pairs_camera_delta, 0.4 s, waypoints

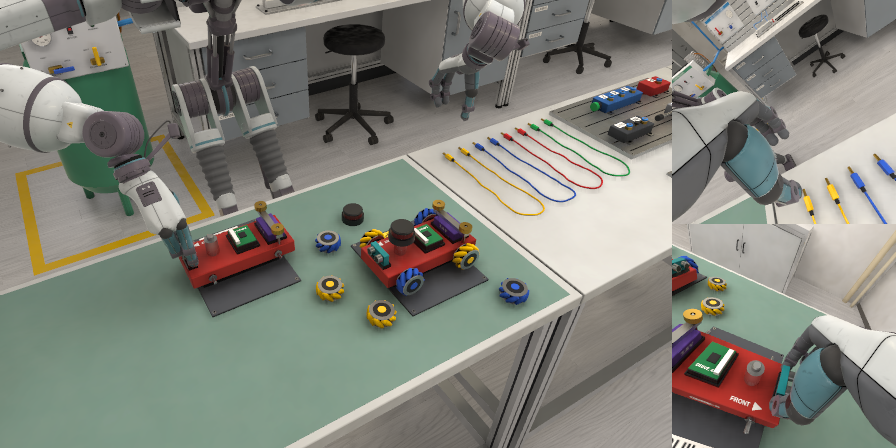R -290 51 1026, 17 70 69, 45 57 -69, 25, tips 21 26 153, 24 87 155, 9 56 78. L 305 -307 1371, 1 77 64, 51 55 -67, 70, tips 21 -12 153, 34 -103 155, 9 -103 155. Base. Camera 780, -1 -77 -64

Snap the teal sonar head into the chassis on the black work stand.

R: position x=-1 y=-2 z=-3 rotation rx=+0.1 ry=+0.0 rz=-0.1 grip=-15 thumb thumb_x=+3 thumb_y=+34 thumb_z=-10 index index_x=+4 index_y=-34 index_z=-11 middle middle_x=+0 middle_y=+0 middle_z=+0 | L: position x=+0 y=+1 z=+0 rotation rx=+0.1 ry=+0.0 rz=+0.0 grip=-1 thumb thumb_x=+0 thumb_y=+0 thumb_z=+0 index index_x=+0 index_y=-1 index_z=+0 middle middle_x=+0 middle_y=+0 middle_z=+0 | base forward=+0 left=+0 turn_left=+0.0
